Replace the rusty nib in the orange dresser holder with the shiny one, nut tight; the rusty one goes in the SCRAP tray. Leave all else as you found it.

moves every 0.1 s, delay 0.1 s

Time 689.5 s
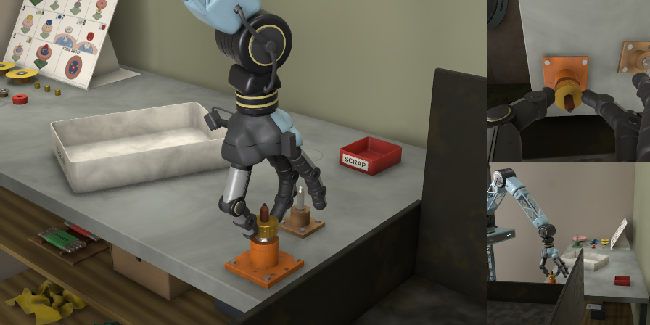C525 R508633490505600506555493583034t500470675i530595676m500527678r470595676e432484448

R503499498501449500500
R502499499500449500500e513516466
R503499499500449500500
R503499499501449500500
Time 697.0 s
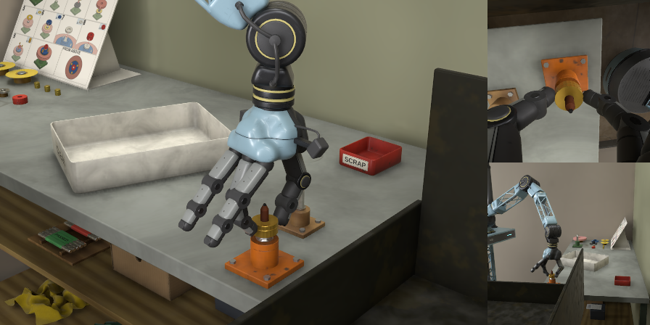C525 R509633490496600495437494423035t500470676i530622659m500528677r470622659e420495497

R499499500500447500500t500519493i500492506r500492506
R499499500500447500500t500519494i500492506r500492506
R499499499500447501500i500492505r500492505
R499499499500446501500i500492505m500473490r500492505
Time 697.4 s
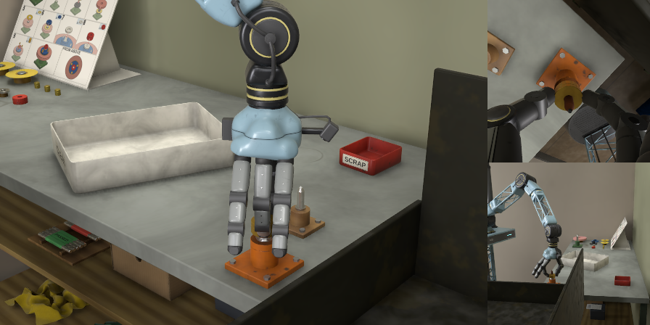C525 R509633491501600493507493400034t500470675i530612667m500528677r470612667e421489489

R499499499500446500500i500492505r500492505
R498499498501447500500i500492505r500492505
R499499498501447500500i500492504r500492504e508489465
R499499498500447500500i500492504r500492504
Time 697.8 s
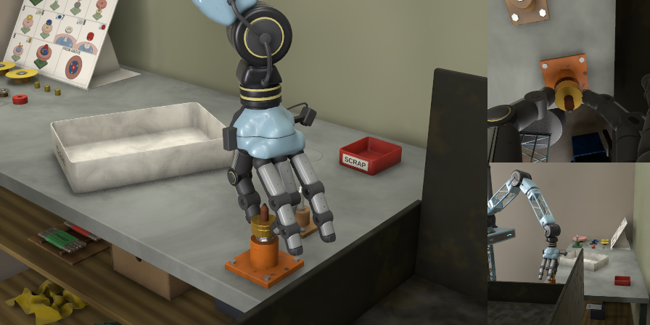C525 R509633491505600496573493432034t500470675i530602673m500527677r470602673e424485477

R499499498500447500500
R500499497500448501500
R500499497501449501500
R501499497501449500500
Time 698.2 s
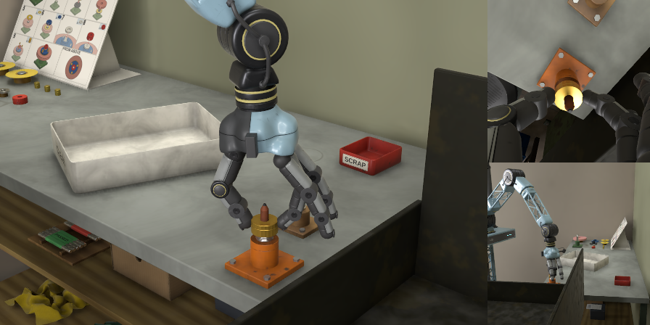C525 R509633491506600499600494501034t500470675i530596676m500527677r470596676e427483464

R501499497501449500500
R501499497500449500500
R502499497500449500500
R502499498501449500500
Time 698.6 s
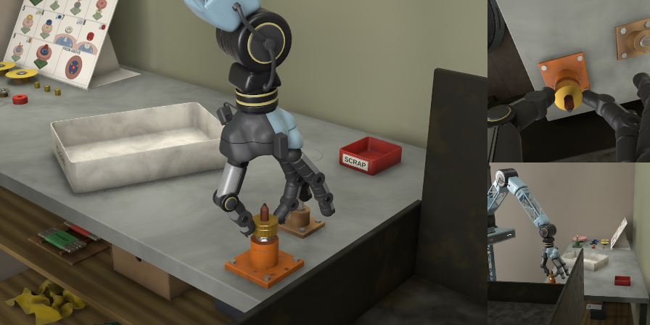C525 R508633490505600504574494567034t500470675i530596676m500527677r470596676e431484451

R502499498501449501500
R503499498501449500500
R503499499500449500500
R503498499500449500500
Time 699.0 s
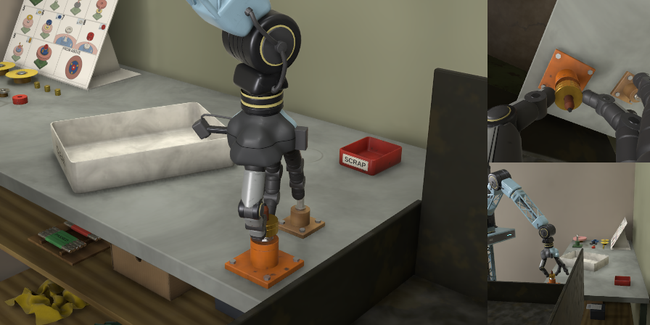C525 R508633490501600506511494599034t500470675i530596676m500527677r470596676e436488438

R503499499500449500500e511517471
R503498500501450500500
R503498500501450500500
R503498500500449500500
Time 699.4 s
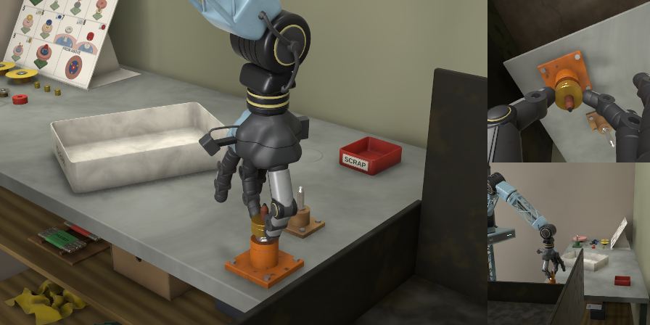C525 R509633490496600505443494582034t500471675i530596676m500528678r470596676e440495428

R502497501500448500500
R502497501500449500500
R502497501501449500500
R501497501501449500500
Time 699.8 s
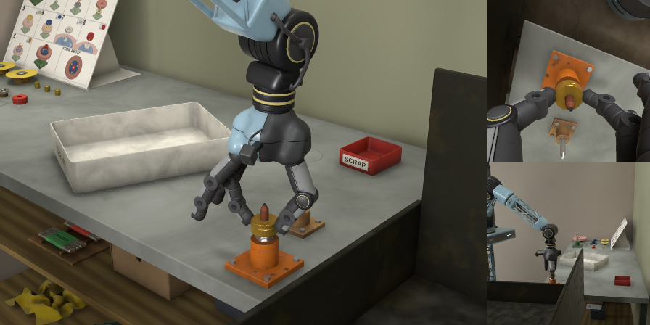C525 R509633490494600501403494524034t500471675i530596676m500529678r470596676e443501422

R501497502500451500500e508522480
R501497501500455500500e508523479
R500497501500465500500
R500497501500481500500
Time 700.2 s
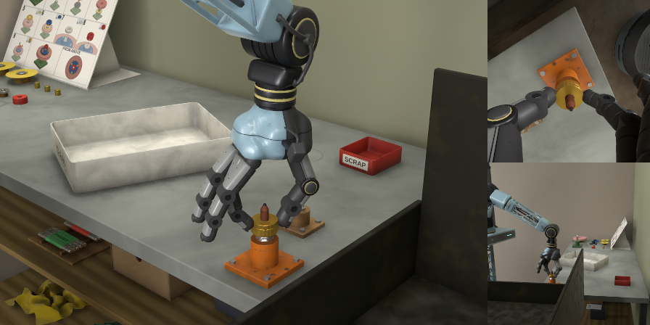C525 R509633490494600498409493458034t500472675i530596676m500529678r470596676e446509416

R500497501500494500500
hold
hold
R500498501t500510496i500499500m500482494r500499500
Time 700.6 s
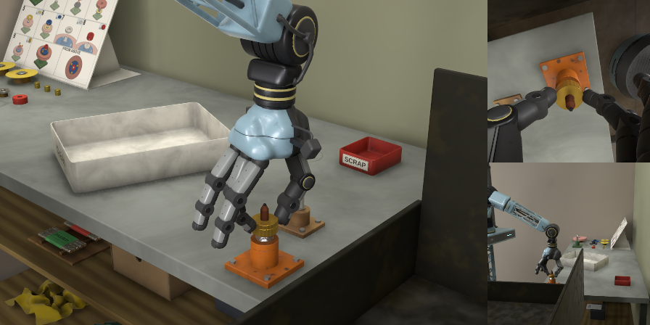C525 R509633490494600497414493449034t500472675i530596676m500529678r470596676e446509415

Rt500502499i500499500m500497499r500499500
R500499500500501500500t500499500i500501500m500501500r500501500
R500499500500502500500i500501500r500501500
R499499500500505500500t500499500
R499500500500509500500t500499500m500500499
